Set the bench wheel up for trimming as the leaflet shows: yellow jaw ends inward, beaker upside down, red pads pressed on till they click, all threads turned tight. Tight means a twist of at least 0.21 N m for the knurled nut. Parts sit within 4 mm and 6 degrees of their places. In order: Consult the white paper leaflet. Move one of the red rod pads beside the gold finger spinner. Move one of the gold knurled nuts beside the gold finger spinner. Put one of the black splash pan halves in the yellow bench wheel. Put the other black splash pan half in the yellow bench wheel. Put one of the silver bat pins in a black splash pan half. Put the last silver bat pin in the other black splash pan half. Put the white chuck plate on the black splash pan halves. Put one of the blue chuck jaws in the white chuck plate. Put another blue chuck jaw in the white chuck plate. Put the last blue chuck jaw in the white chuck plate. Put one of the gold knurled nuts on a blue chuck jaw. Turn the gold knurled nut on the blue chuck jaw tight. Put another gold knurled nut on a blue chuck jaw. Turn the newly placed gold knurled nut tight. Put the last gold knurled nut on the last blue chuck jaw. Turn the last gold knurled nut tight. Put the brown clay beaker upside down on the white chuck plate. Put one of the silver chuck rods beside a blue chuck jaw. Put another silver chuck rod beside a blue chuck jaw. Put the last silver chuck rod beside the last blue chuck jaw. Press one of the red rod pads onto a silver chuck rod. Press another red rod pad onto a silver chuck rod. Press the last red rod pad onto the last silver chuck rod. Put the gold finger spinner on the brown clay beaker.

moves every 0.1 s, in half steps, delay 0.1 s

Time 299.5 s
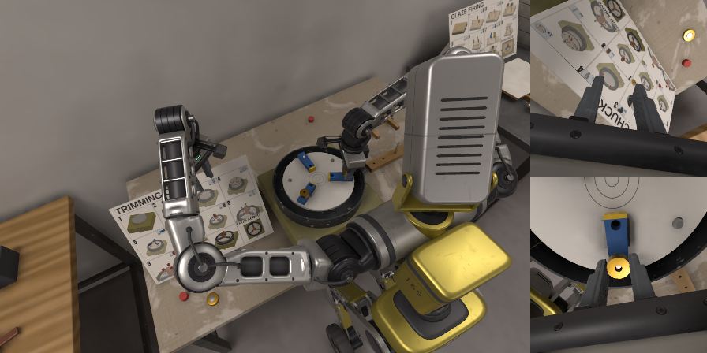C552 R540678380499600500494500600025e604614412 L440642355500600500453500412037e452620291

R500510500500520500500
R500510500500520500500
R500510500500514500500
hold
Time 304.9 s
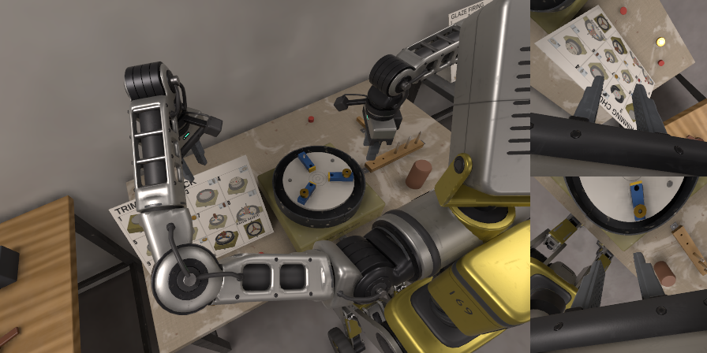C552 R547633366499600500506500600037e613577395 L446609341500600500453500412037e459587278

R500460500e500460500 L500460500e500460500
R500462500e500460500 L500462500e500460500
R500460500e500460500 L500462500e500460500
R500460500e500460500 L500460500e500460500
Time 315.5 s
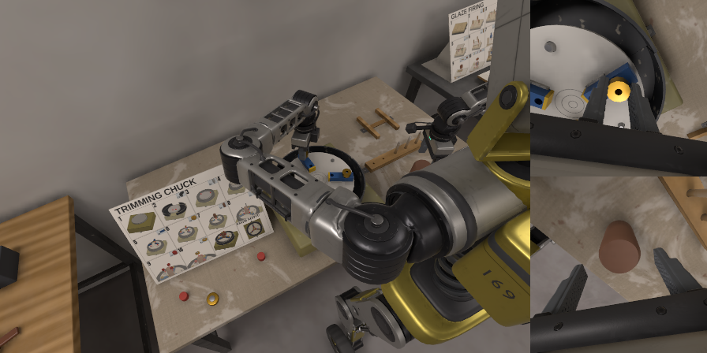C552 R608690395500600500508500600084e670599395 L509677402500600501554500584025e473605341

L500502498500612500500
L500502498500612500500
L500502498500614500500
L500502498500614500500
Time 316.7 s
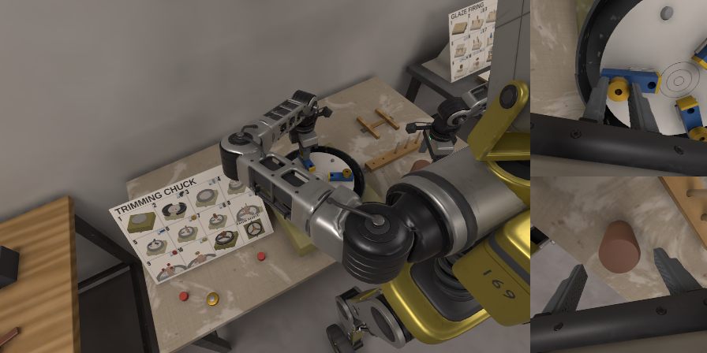C552 R608690395500600500508500600084e670598395 L509677401501600500509500400025e473603342

L498502500500614502500
L498502500500612502500
L496502500500612502500
L496502500500614502500
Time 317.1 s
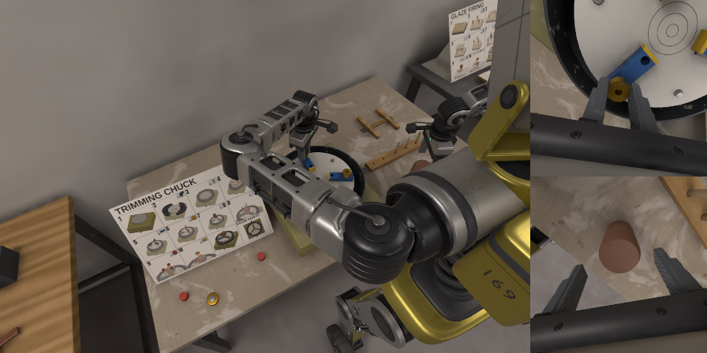C552 R608690395500600500508500600084e670598395 L509677401500600500432500426025e473602342

L496502500500614502500
L496502500500612502500
L498502502500612502500
L498502502500606500512
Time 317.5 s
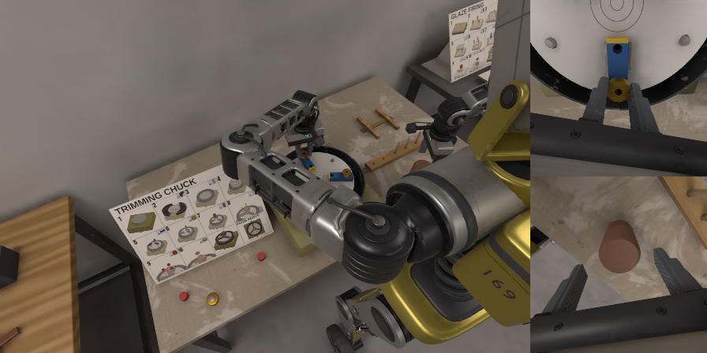C552 R608690395500600500508500600084e670598395 L509677401500600500400500500025e473602342

L498502502500566500500e500494500
L498500500500524502500
hold
L500500500500494500500
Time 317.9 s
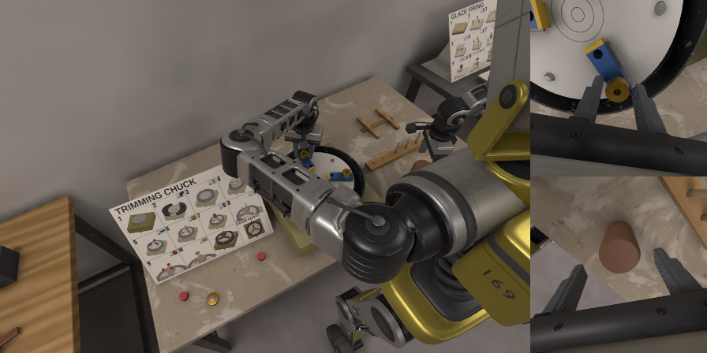C552 R608690395500600500508500600084e670598395 L508677401499600500404500530037e473601342

L500500500500454500500
L500500500500412500500
L500500500500392500500
L500500500500388500500
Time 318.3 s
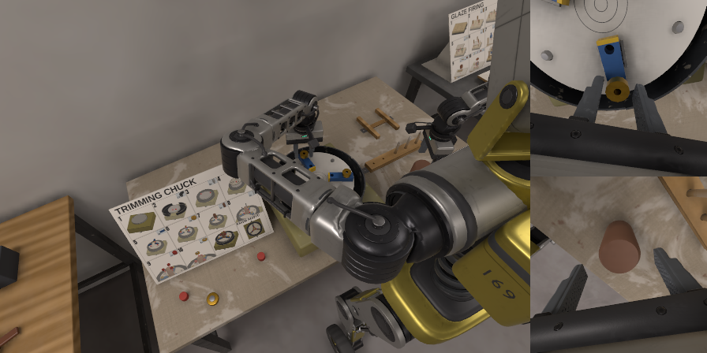C552 R608690395500600500508500600084e670598395 L508677401500600499403500478037e473602342

L500500502500388500500
L500500500500388500500e500496500
Re504504498 L500500500502388500500
L500500500502388500500
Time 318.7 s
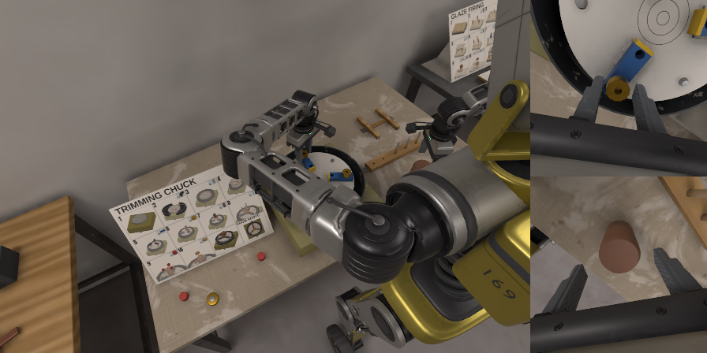C552 R608690395500600500508500600084e670599395 L508677401500600500450500413037e473602342

L500500500500388500500
L500500500500388500500
L500500500500388500500
L500500500500388500500
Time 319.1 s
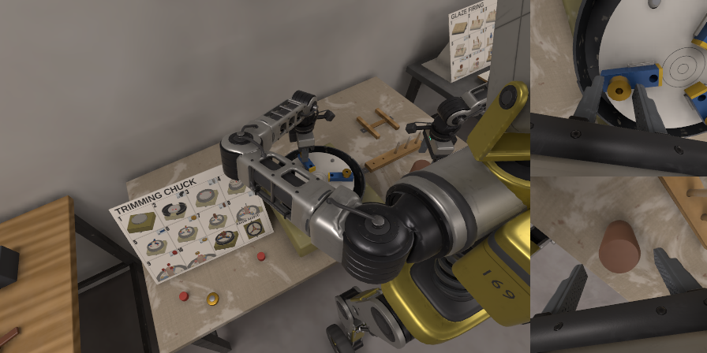C552 R608690395500600500508500600084e671599395 L508677401500600500530500405037e473603342

L500500500500388500500
L500500500500388500500e500500500
L500500500500388500500
L500500500500388500500
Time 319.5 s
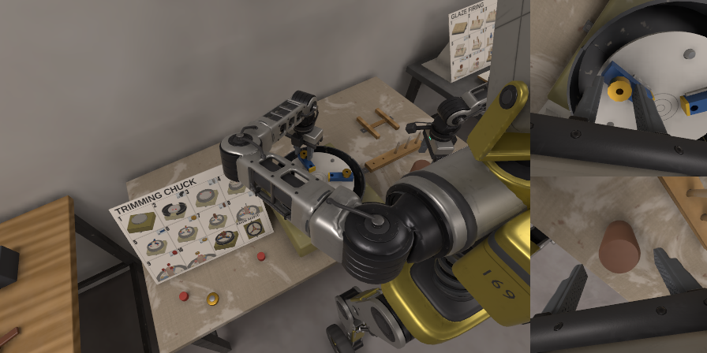C552 R608690395500600500508500600084e670599395 L508677401501600500590499457037e473603341

L500500500500388500500
L500500500500388500500
L500500500500388500500
L500500500500388500500e500500500
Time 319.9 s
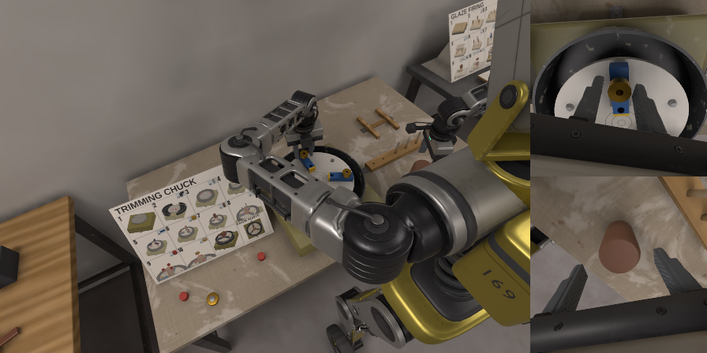C552 R608690395500600500508500600084e670599395 L508677401501600500593499537037e472605341

L500500500500388500500
L500500500500388500500
L500500500500388500500
L500500500500388502500
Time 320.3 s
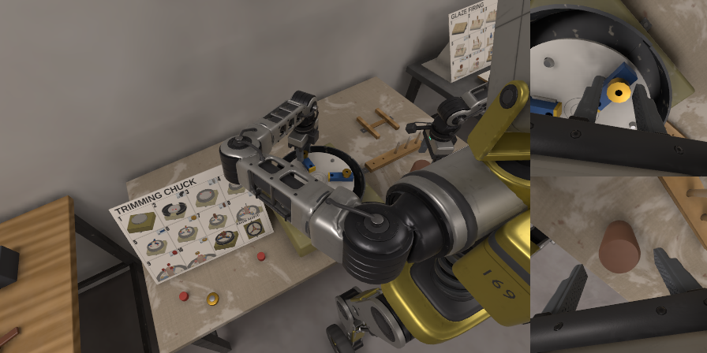C552 R608690395500600500508500600084e670599395 L508677401500600501536499593037e472605341

L500500500500388500500
L502500500500396500500e500498500
L500500500500432500500
hold
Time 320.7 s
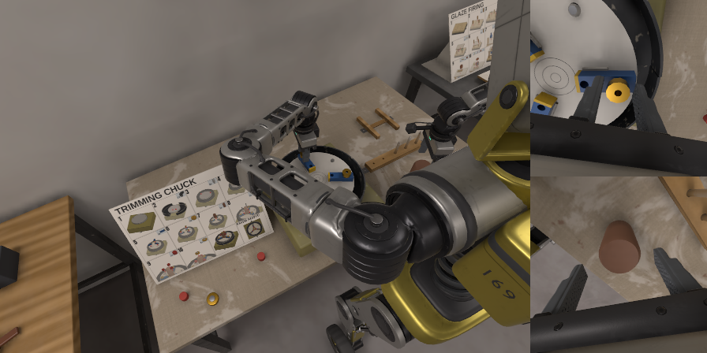C552 R608690395500600500508500600084e670599395 L508677401500600500468499595037e473605341

L500500500
hold
L500500500500496500500
L500500498500478500500
L500500498500462500463
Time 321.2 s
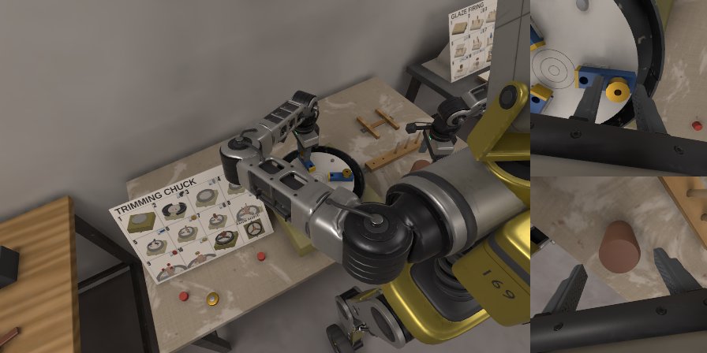C552 R608690395500600500508500600084e670599395 L508677401500600500463499593037e472605341

L500498498500472500500
hold
L500498500500498500500
L500498500500506500500
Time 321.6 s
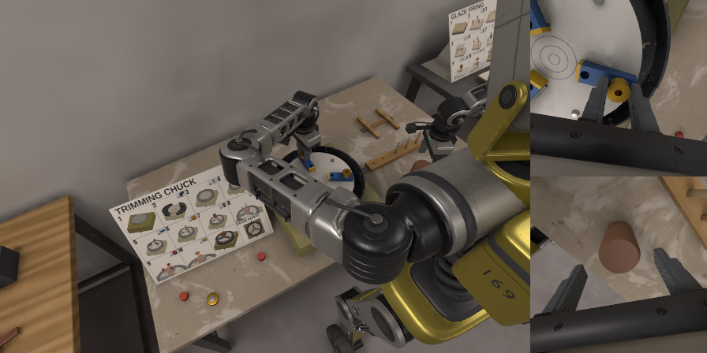C552 R608690395500600500508500600084e670599395 L508677401500600500449500586026e472606341

L500498500500546500500
L500498500500588500500
L500498500500608500500
L500498500500612500500
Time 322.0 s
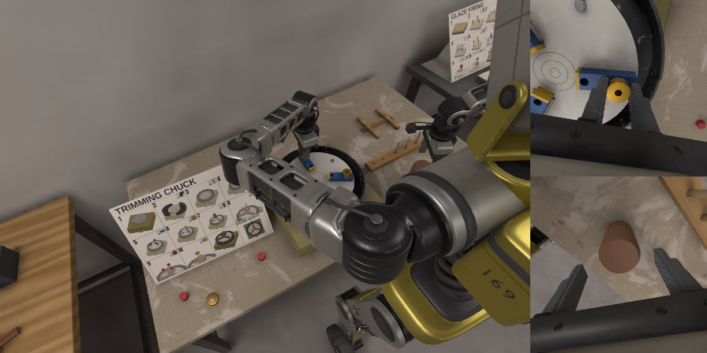C552 R608690395500600500508500600084e670599395 L508677401500600500489499599026e472605341

L500498500500612500500
L500498500500612500500
L500498498500612500500
L500498498500612502500
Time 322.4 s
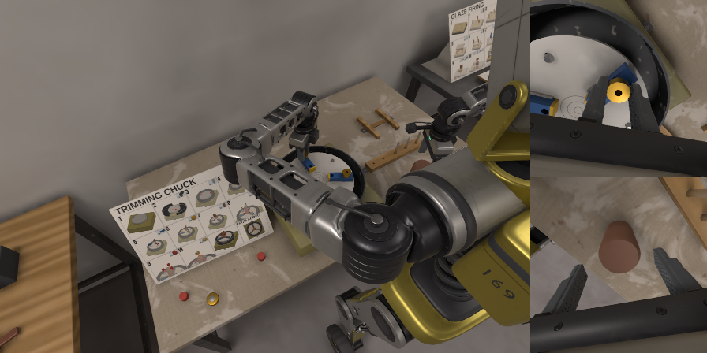C552 R608690395500600500508500600084e670599395 L508677401500600501565499576026e472605341

L500498500500612502500
L502498500498612500500
L500498500498612500500
L500498500500614500500e500490502
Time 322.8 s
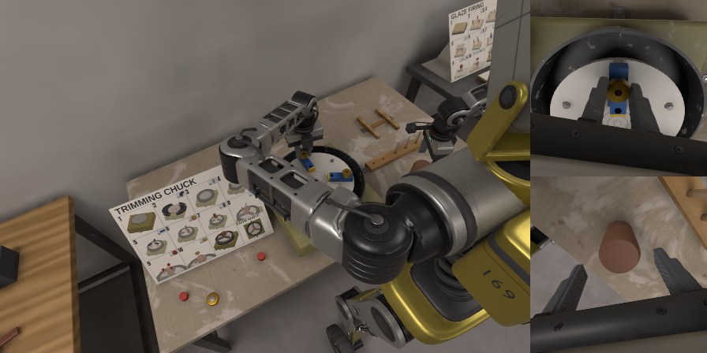C552 R608690395500600500508500600084e670599395 L508677401500600500600500504026e473604341

L500498500500614500500
L500498500500612500500
L500498500500612500500
L498498500500612500500
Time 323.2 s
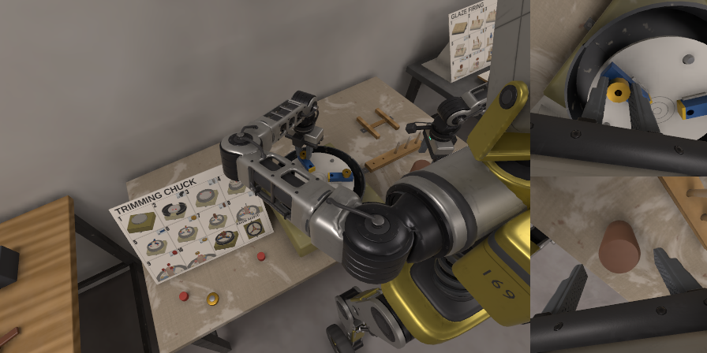C552 R608690395500600500508500600084e670599395 L509677401500600500571500429026e473603342

L498498502500612500500
L498498502500612500500
L498498500500612500500
L498498500500612500500
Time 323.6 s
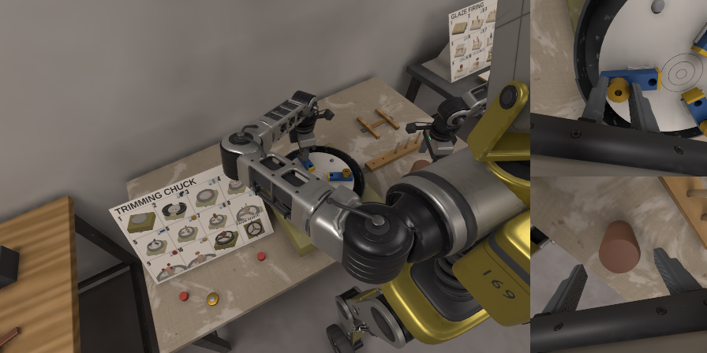C552 R608690395500600500508500600084e670599395 L509677401500600500496500400026e473603342

L498498502500612500500
L498498502500612500500
L500498502500612500500
L500498502500612500500e502492504
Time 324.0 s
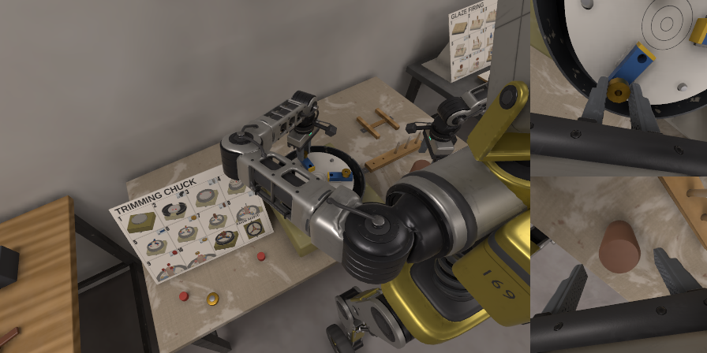C552 R608690395500600500508500600084e670599395 L508677401500600500424500435026e473603342

L500498502500612500500
L500498502500606500511
L500498502500568500500
hold
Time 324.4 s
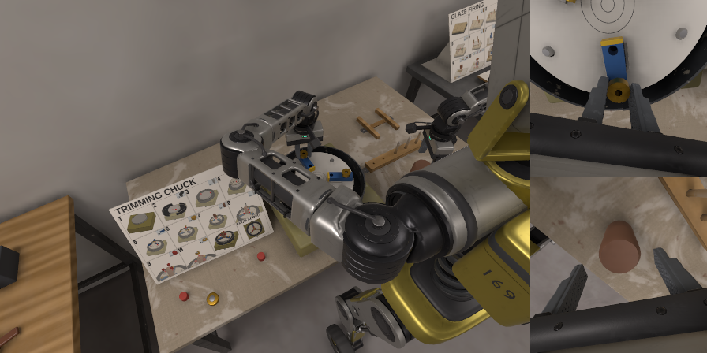C552 R608690395500600500508500600084e670599395 L508677401500600500400500506038e473601342

L502502500500504500500
L500502500500492500500
L500502498500454500500
L500500498500412500500
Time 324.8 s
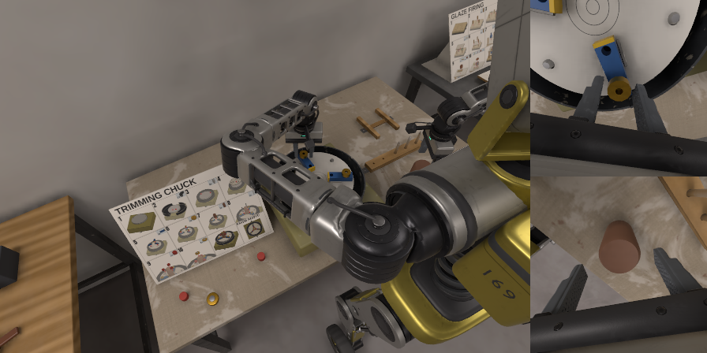C552 R608690395500600500508500600084e670599395 L508677402500600500400500505037e473602342

L500500500500392500500
L500500500500388500500
L500500500500388500500e500498500
L500500500500388500500
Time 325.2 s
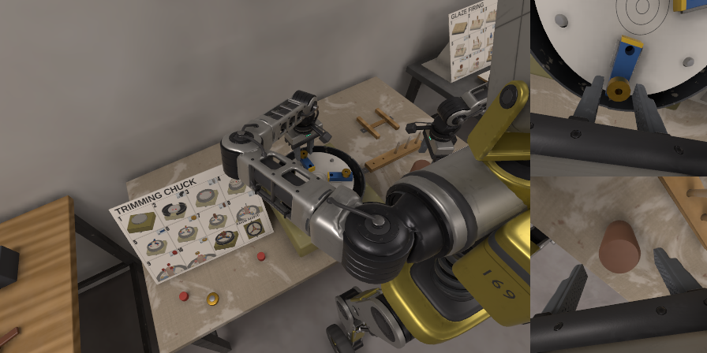C552 R608690395500600500508500600084e670599395 L508677401500600500426500433037e473602342

L500500500500388500500
L502500500500388500500
L500500500500390500500
L500500500502390500500
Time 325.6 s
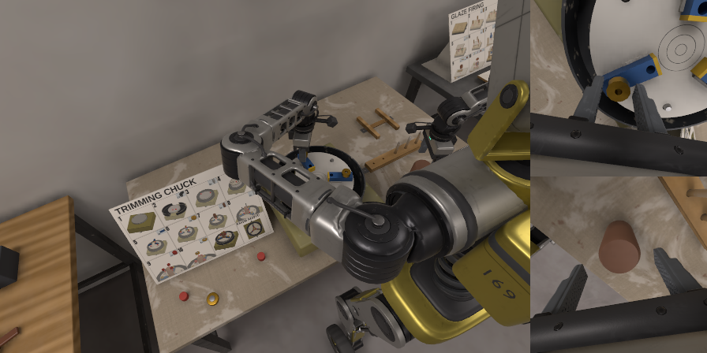C552 R608690395500600500508500600084e670599395 L509677401500600499498499400037e473603342

L500500500502388500500e498500498
L500500500500388500500
L500500500500388500500
L500500500500388500500
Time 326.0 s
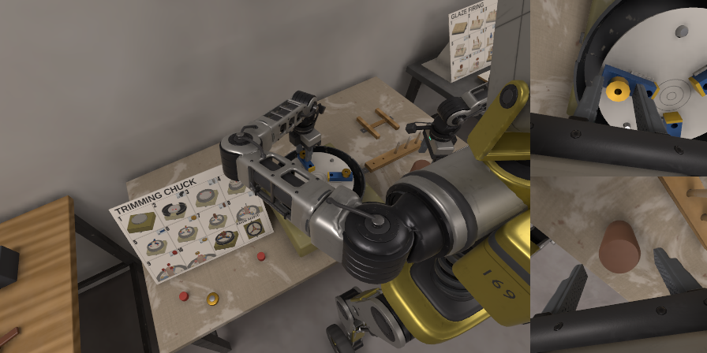C552 R608690395500600500508500600084e670599395 L508677401500600500572500430037e473603342

L500500500500388500500
L500500500500388500500
L500500500500388500500e500496502
L500500500500388500500
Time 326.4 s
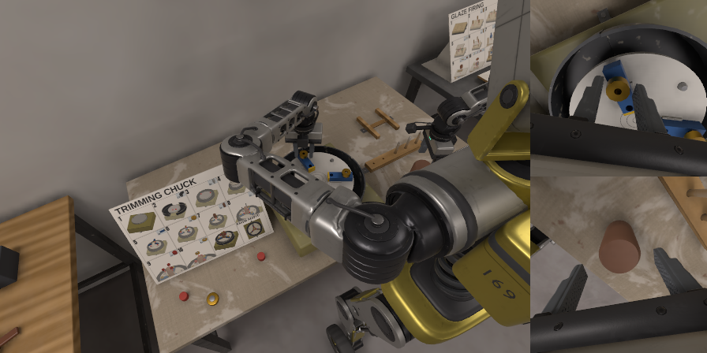C552 R608690395500600500508500600084e670599395 L509677401500600500600500505037e473604341

L500500500500388500500
L500500500500388500500
L500500500500388500500
L500500500500388500500
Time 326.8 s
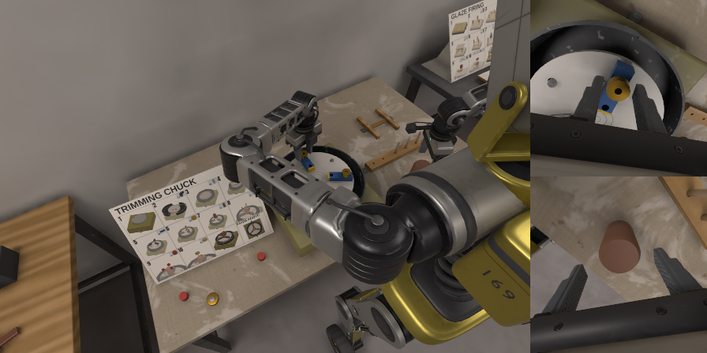C552 R608690395500600500508500600084e671599395 L509677401500600500564500577037e473604341

L500500500500388500500
L500500500500390500500
L500500500500390500500
L500500500500396500500
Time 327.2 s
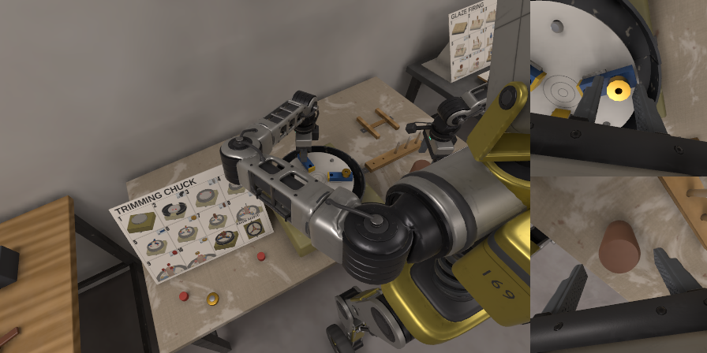C552 R608690395500600500508500600084e671599395 L509677401500600500488500599037e473606341

L500500500500432500500
hold
hold
hold
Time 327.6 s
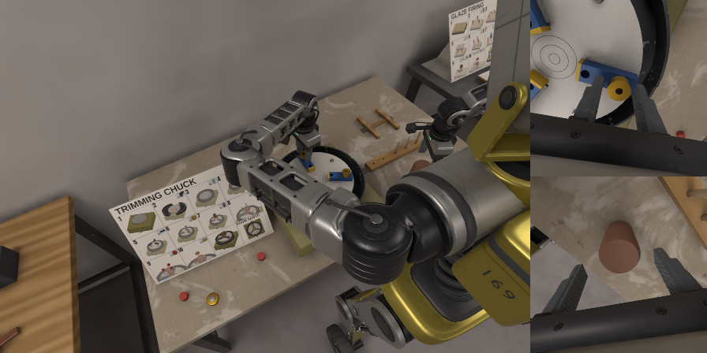C552 R608690395500600500508500600084e671599395 L509677402500600500450500587037e473607341

L498500498500490500500
L496500499500482500463
L498500498500486500500
L500500500
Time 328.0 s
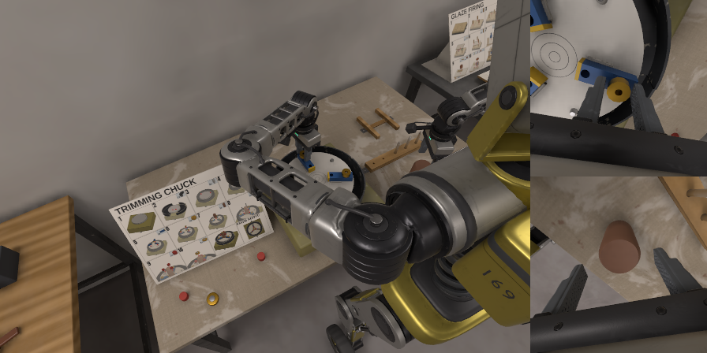C552 R608690395500600500508500600084e671599395 L508677401500600500443500582027e472607340

hold
L500500500500508500500
L500500500500544500500e500490502
L500500500500584500500
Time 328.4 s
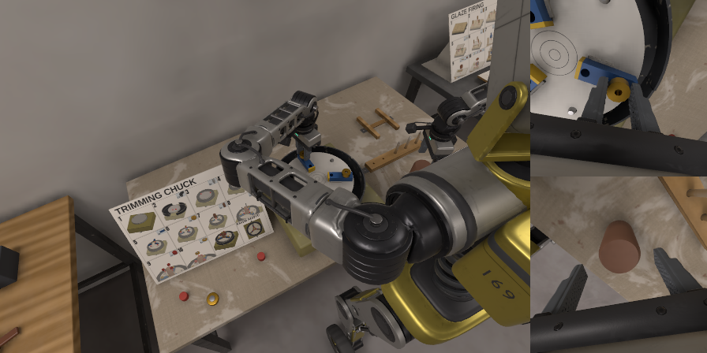C552 R608690395500600500508500600084e671599395 L508677401500600500447500585027e472606341

L500500500500604500500
L500500500500608500500
L500500500500608500500
L500500500500606500500
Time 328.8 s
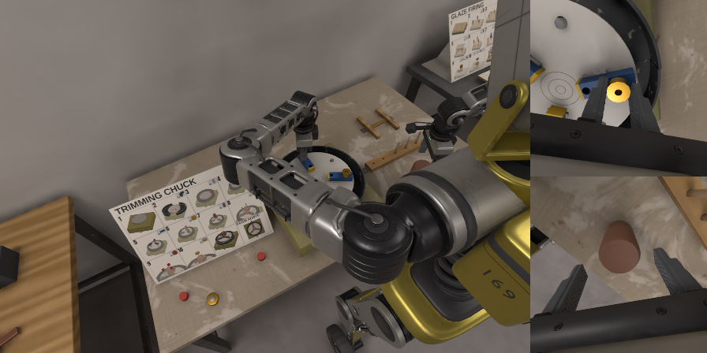C552 R608690395500600500508500600084e670599395 L508677402500600500519500598027e472605341

L502500498500606500500
L502500498500608502500
L500500498500608500500
L500500498498608500500
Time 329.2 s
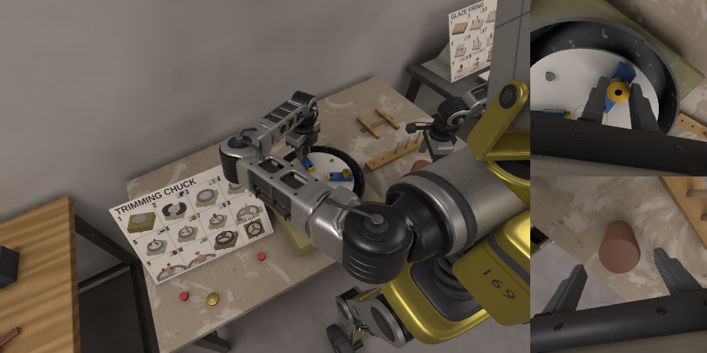C552 R608690395500600500508500600084e670599395 L508677402500600501583500556027e472604341

L500500498498608502500
L500500498500608500500
L500500498500608500500
L500500498500608502500
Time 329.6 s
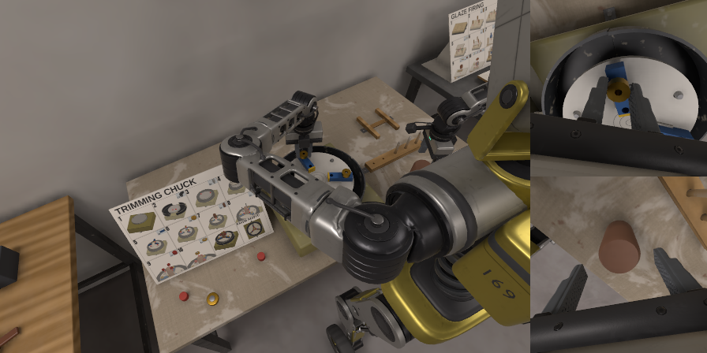C552 R608690395500600500508500600084e670599395 L508677402501600500598500480027e472604341

L500500500500608500500
L498500500500608500500e503492506
L498500500500606502500
L498500500500606502500
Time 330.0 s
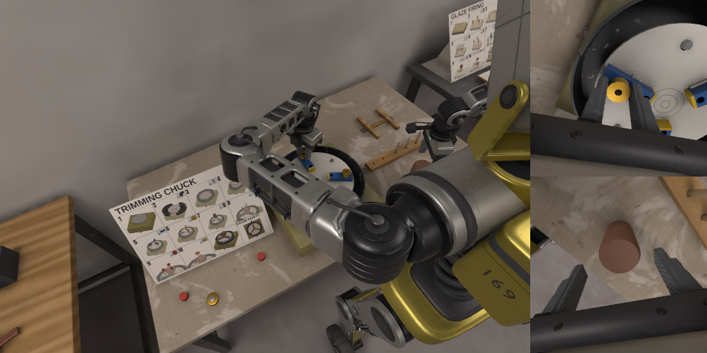C552 R608690395500600500508500600084e671599395 L509678401501600500555500416027e473603342

L498500500500608500500
L498500500500608500500
L498500500500608502500
L498500502500608502500
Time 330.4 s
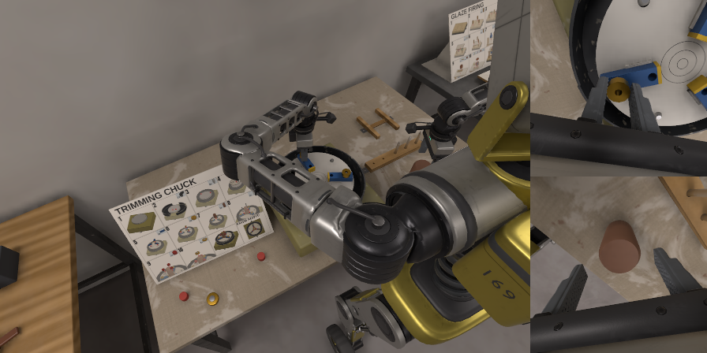C552 R608690395500600500508500600084e671599395 L509678401501600500479500402027e473602342

L498500502500608500500
L498500502500606500500
L498500502500606500500
L500500502500608500500
